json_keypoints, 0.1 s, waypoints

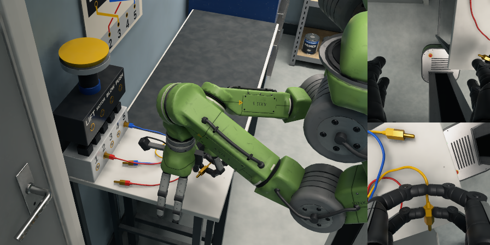R 332 -50 55, -3 -5 -100, -93 38 1, 0, tips 19 -7 131, 18 4 131, -18 12 129, -18 -13 129. L 357 152 187, 0 0 -100, 0 -100 0, 126, tips 18 74 147, 18 -74 147, -18 -74 147, -18 74 147. Base. Camera 185 722 932, 21 -71 -67, -95 -30 3
{"right": {"points": [334.9, -44.3, 175.1, 341.2, -53.6, 55.3, 322.7, -46.1, 55.4], "thumb": [18.8, -7.1, 130.9], "index": [18.4, 4.0, 130.5], "middle": [-18.4, 11.6, 128.8], "ring": [-18.4, -12.7, 129.0]}, "left": {"points": [357.2, 151.8, 307.3, 357.2, 78.6, 187.4, 357.2, 224.7, 187.3], "thumb": [18.4, 74.0, 146.6], "index": [18.4, -74.1, 146.5], "middle": [-18.4, -74.1, 146.5], "ring": [-18.4, 74.1, 146.5]}, "base": [0.0, 0.0, 0.000]}

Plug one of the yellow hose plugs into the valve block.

{"right": {"points": [362.0, -41.0, 177.7, 364.0, -52.2, 57.8, 349.9, -38.1, 57.9], "thumb": [18.7, 13.2, 113.4], "index": [18.4, -25.9, 102.6], "middle": [-18.4, -15.8, 107.5], "ring": [-18.4, 15.3, 107.6]}, "left": {"points": [356.7, 151.7, 307.4, 356.7, 78.6, 187.5, 356.7, 224.7, 187.3]}, "base": [0.5, 0.1, 0.000]}
